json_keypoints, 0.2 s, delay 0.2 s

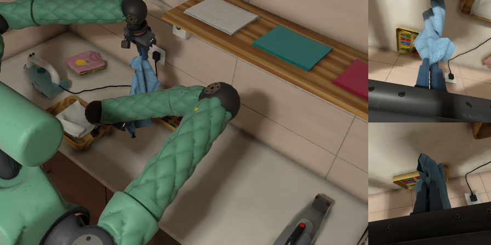R 674 227 161, 71 -1 -71, 1 100 0, 4. L 763 226 436, 26 0 -97, 1 100 0, 4. Base. Camera -229 -648 1340, 61 41 -68, 62 -78 8
{"right": {"points": [588.7, 227.5, 245.6, 673.6, 215.0, 160.8, 673.7, 238.6, 160.7]}, "left": {"points": [732.1, 226.0, 552.3, 762.9, 237.8, 436.3, 762.7, 213.4, 436.3]}, "base": [0.0, 0.0, 0.000]}

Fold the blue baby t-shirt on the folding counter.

{"right": {"points": [589.0, 227.4, 246.0, 673.6, 193.9, 161.2, 673.9, 259.3, 160.9]}, "left": {"points": [731.8, 226.2, 552.5, 762.7, 238.8, 436.5, 762.4, 213.0, 436.5]}, "base": [0.2, 0.0, 0.000]}
